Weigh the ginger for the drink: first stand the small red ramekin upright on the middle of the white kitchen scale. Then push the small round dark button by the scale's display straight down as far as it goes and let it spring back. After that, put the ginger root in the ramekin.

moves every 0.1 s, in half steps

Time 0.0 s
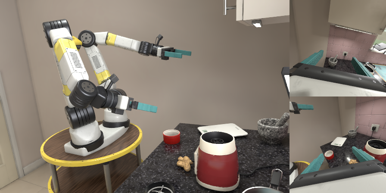C513 R497562466574539554561495421110e411481489 L555518558582517445444502417110e414486600

R499498503 L499498503
R503506509499500503500
R510516524497502505500
R518530542494504508500 L496500501
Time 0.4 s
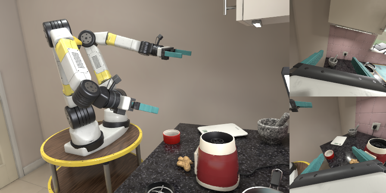C513 R499564470574542553560495420110e411480490 L555518558582517445444502417110e414486600

R529542560492504513500
R534548569491506518500
R536552575491506518500
R534554575491506518500
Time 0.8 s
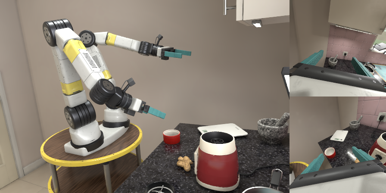C513 R507576485570554547558497418110e410480494 L555518558582517445444502417110e414486600

R534556575491508518500
R536554575489508518500
R536554575489506518500
R536554575491506518500
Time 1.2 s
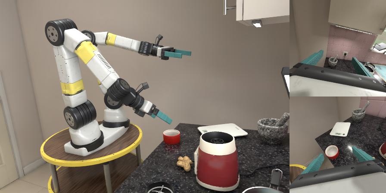C513 R515588501563566540554499416110e413479495 L555518558582517445444502417110e414486600

R536554575491506518500
R535552573491506516500
R532548569491506516500
R525538557492506513500
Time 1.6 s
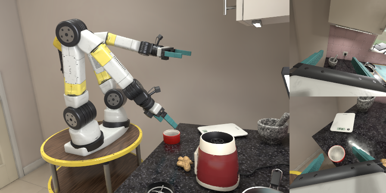C513 R523599517556576533550500414110e425481491 L555518558582517445444502417110e414486600

R518526540494504508500
R510514522497502505500
R503504509
hold
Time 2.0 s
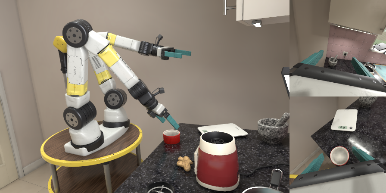C513 R525602521554579530549500413110e431482490 L555518558582517445444502417110e414486600

hold
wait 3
R496498499
hold
hold
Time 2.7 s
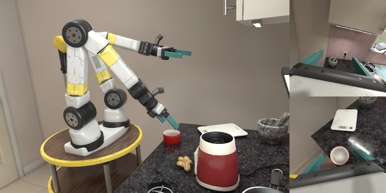C513 R525602521554579530549500413110e431482490 L555518558582517445444502417110e414486600

R500502500
R508514506
R516530509
R518544511
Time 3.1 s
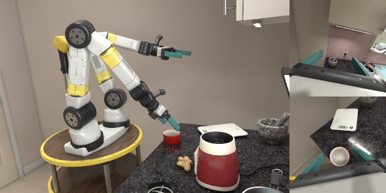C513 R527606522554579530549500413110e436484488 L555518558582517445444502417110e414486600

R516550509
R511548507
R504544501
R499536498
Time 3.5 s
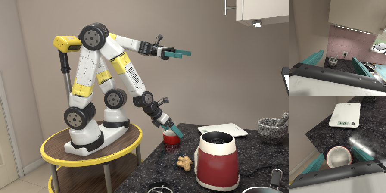C513 R530617523553579531549500413110e449487492 L555518558582517445444502417110e414486600

R497526499
R497514499
hold
hold
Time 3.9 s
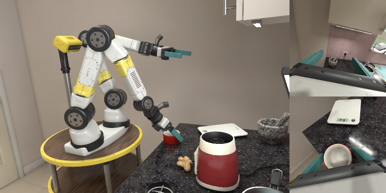C513 R530621523554579530549500413110e454489493 L555518558582517445444502417110e414486600

R498498501499500498466
hold
hold
hold
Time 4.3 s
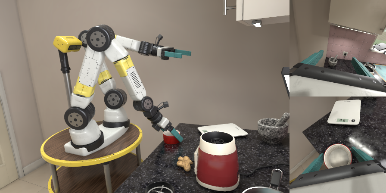C513 R530620523554578530549500413095e454488494 L555518558582517445444502417110e414486600

hold
hold
hold
hold
R498480501
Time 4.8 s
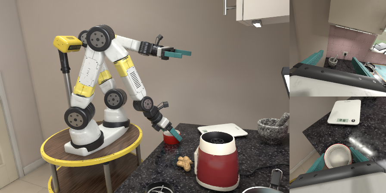C513 R529620523554579530549500413089e454488494 L555518558582517445444502417110e414486600

R501462502
R509452503
R521448506501500502500
R530450507
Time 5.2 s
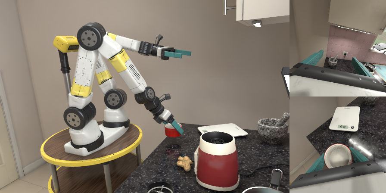C513 R533610524553579530549500413089e445486489 L555518558582517445444502417110e414486600

R540468506e504512463
R551484508501498497500e530512494
R555492513e539508523
R564492514e546508544
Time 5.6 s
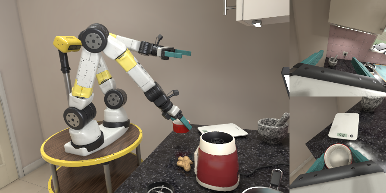C513 R545607526554578531550500413089e449488487 L555518558582517445444502417110e414486600

R582492517
R592496517500498500500
R597494518
R597494518
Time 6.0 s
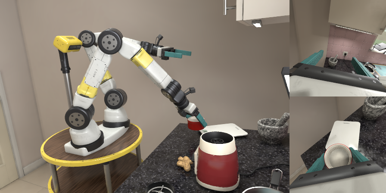C513 R566606529553579532551500414089e463492499 L555518558582517445444502417110e413486600

R597494518499500498500
R597494518
R597496518
R594496517500498500500
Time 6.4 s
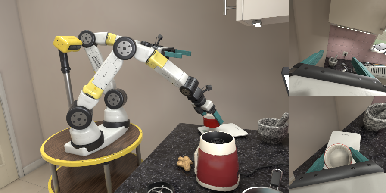C513 R587606534552579532552500414089e477501510 L555518558582517445444502417110e413486600

R592496516 L497498499
R570504512
R536518507
R513520500
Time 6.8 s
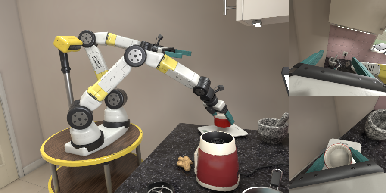C513 R600609536552579532552500415089e487511516 L555518558582517445444502417110e413486600

R502508499501500497500
hold
hold
R497498499
R497504499
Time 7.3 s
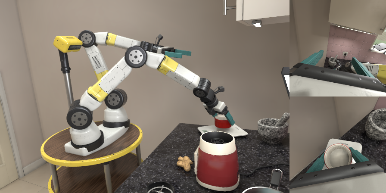C513 R601610536553579532552500415089e488512515 L555518558582517445444502417110e413486600

R499516496
R499524496
R497524497
R496516499
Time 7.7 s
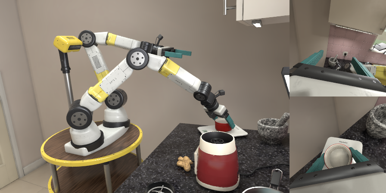C513 R601614536553579532552500415089e490514514 L555518558582517445444502417110e414486600

R498508501
R497504499500500500521
hold
hold
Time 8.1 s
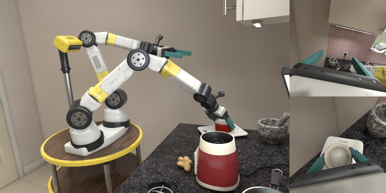C513 R601616536553579532552500415089e490515514 L555518558582517445444502417110e413486600

hold
hold
hold
hold
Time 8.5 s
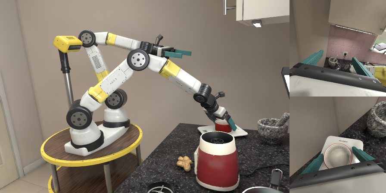C513 R601616536552579532552500415110e490515514 L555518558582517445444502417110e414486600

hold
R490480495
R480462490500500500460
R466446480501502497460
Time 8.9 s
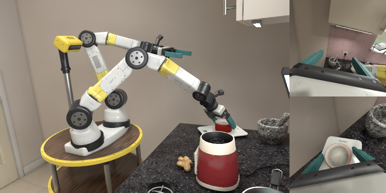C513 R599613535553579532552500415110e488512513 L555518558582517445444502417110e414486600

R452442470501506497460
R436460454503512495500
R427490446504518492500
R433512451504516492460
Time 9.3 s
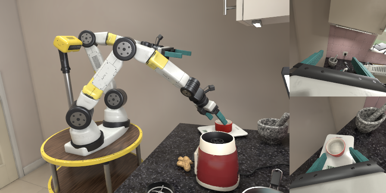C513 R587605526559576529544500410078e475501504 L555518558582517445444502417110e414486600

R447522463504512494460
R458526470503510497460
R468530479501506497462
R478528491
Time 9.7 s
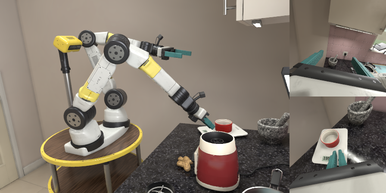C513 R577611519563573525537500407000e471503482 L555518558582517445444502417110e414486600

R490514495
R496502501
hold
hold
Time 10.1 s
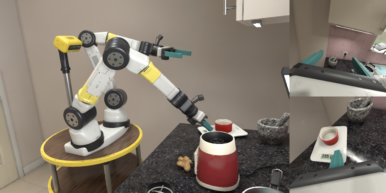C513 R576613518564573526537500407000e471505476 L555518558582517445444502417110e414486600

R498510501e508514485
R499518503e511526471
R498520501e513530468
R498520501e512528473
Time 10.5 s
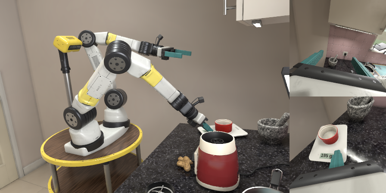C513 R576616518563573526537500407000e472510471 L555518558582517445444502417110e414486600

R498518501500500500500e511526477
R499514503e511522482
R498508501
hold
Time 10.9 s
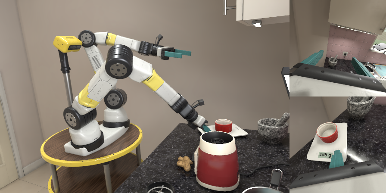C513 R577619518564573525537500407000e474513467 L555518558582517445444502417110e414486600

hold
R498486501 L492502482503502501481
R496468499500500500540 L487506460506504504500
R492450494500500500540 L482510447507506508500
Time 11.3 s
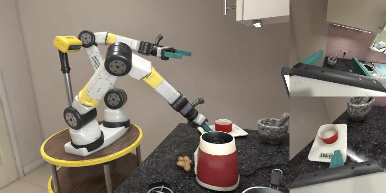C513 R577616518564573526537500407000e472510470 L554519554581520444443503418110e413486600

R489442487500502500540 L479510437508508510500
R488434477500502500540 L476514430510508509500
R478440448500506500540 L473522418510508511500
R473444420500508500540 L471530408513510513500
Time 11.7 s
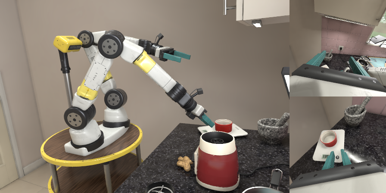C513 R574602512564573525536500407036e464495490 L550522538575530442438503422091e414486598

R470452405500510500540 L469536403513512515500
R473452408498508501540 L471544406513512515500
R473454408498508501534 L471552413511510513500
R473454408500510500500 L472556417510510511500
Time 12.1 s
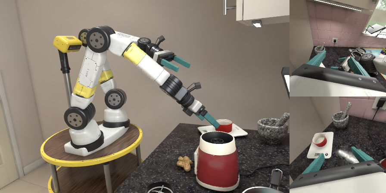C513 R568592492566573520530500404110e454489490 L544532517567544440432504427091e419483592

R471454408500510500500 L473562420510510511500
R472452410500508500500 L475568424510510511500
R473452408500508500500 L477574432510508509500
R473454408500510500500 L476580436510508509500
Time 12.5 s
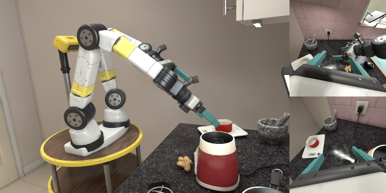C513 R562582471567573516523500403110e446487488 L539547500559553439427504432091e431480588

R475456413498510501500 L478584442508508510500
R476460424498508501500 L480586446507506508500
R483468442 L481588449506506506500
R488480464500504500500 L483586449507506508500
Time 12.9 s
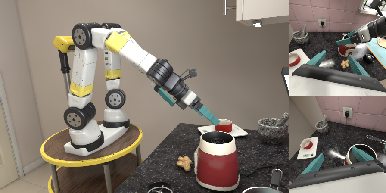C513 R558573454568573512517500401110e442486487 L535567488552561440423503436091e454478588

R495490485 L483588449507508508500e660526493
L482588451507506508500e661540484
L482586451506506506500e650552469
L481586449506506506500
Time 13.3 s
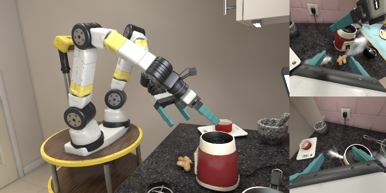C513 R557572452568573511516500401110e442486486 L532587476546567441420502440091e488486584

L483584451507506508500
L483574457504506507500
L487554468504504505500
L492534482
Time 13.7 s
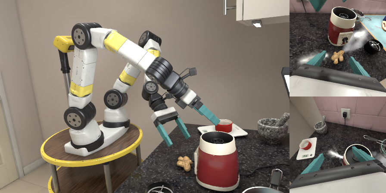C513 R557572452568573511516500401110e442486487 L529602467540571442418500443091e507497573

L493514492
hold
L499498503500502500500
hold
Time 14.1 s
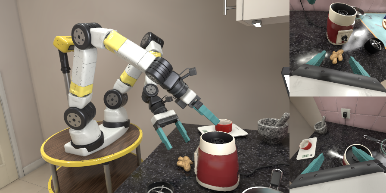C513 R557572452568573511516500401110e442486487 L528605465539572443417500444091e509499571

hold
hold
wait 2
R499498503 L497496503
hold
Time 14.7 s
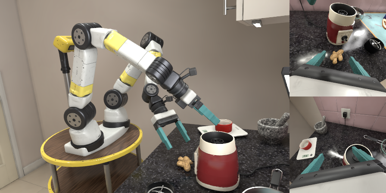C513 R557572452568573511516500401110e442486487 L528604466539572443417500444091e508499572

hold
hold
L503514495
L508532487
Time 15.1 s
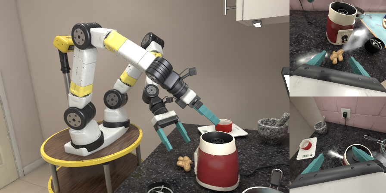C513 R557572452568573511516500401110e442486487 L529607465539572443417500444091e510500571

R499500503 L512548479
L511556477
L508552487
L503542497
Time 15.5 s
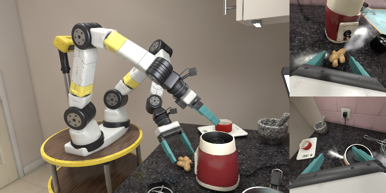C513 R557572452568573511516500401110e442486487 L531618461539572443417500444091e520510564

L498530501
L496522501
hold
L499502503
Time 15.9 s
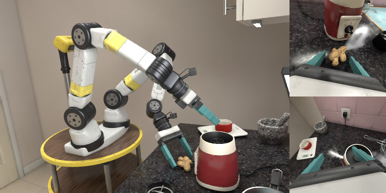C513 R557572452568573511516500401110e442486487 L531622461539572443417500444091e523515563

hold
L499500503500500500460
L498498501500500500460
L498498501500500500460
hold
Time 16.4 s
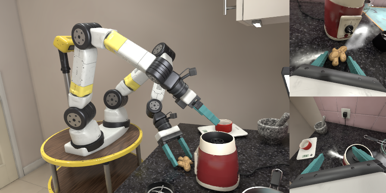C513 R557572452568573511516500401110e442486487 L531622461539572443417500444066e523515563

L499498503500500500469
hold
hold
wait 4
L498478501
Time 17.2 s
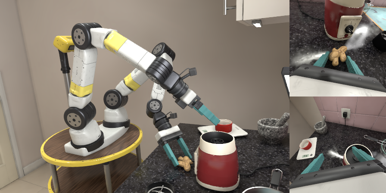C513 R557572452568573511516500401110e442486487 L531622461539572443417500444065e523515563

L501454502
L509432514503498503500
L522422528506496506500e433428539
L540438550512494511500e434436541
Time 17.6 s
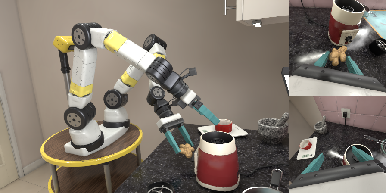C513 R557572452568573511516500401110e442486487 L535608465538575446418499442065e512502569

L558460567515492514500e458460546
L567474574518492517500e496492558
L569482580519492519500e525516563
L566486583519492519500e536528562
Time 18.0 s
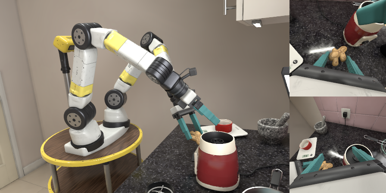C513 R557572452568573511516500401110e442486487 L550602481530586459423497437065e509498581

L567486585521492518500
L566486583522492520500
L565486581520490521500
L566486583521490518500
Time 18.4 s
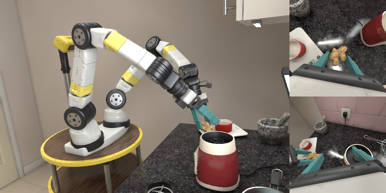C513 R557572452568573511516500401110e442486487 L565599499519595475428496431065e515505592

L566484583521492518500
L568484583521492518500
L568484583521490518500
L566484583523490518500
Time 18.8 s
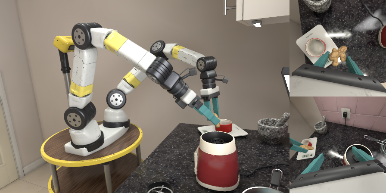C513 R557572452568573511516500401110e442486487 L580596518506599490433496426065e522512594

L565482581523490518500
L565484580520490516500
L561486574520492515500
L541502554516494509500
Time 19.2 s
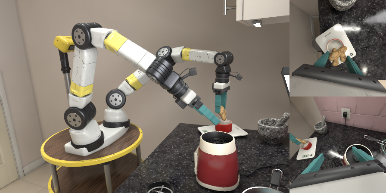C513 R557572452568573511516500401110e442486487 L593593532494600502437498422065e529520589

L520518529510496505500
L508516512
hold
hold
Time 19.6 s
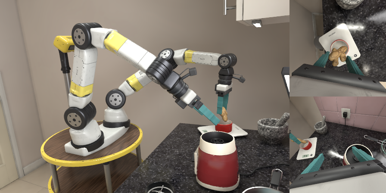C513 R557572452568573511516500401110e442486487 L596595536492599506439500421065e532524587

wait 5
L496498499
hold
hold
L498498501
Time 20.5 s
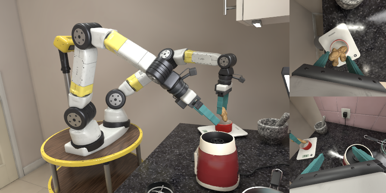C513 R557572452568573511516500401110e442486487 L595595536492599506439500421065e532524587

L498506501
L499524503
L499538503
L499542503
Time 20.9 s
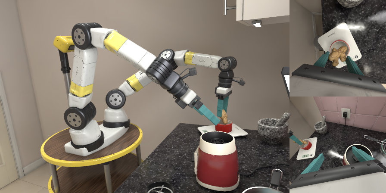C513 R557572452568573511516500401110e442486487 L596601536492599506439500421065e533525587

L499538503
L498530501
L498520501
L498510501500500500500
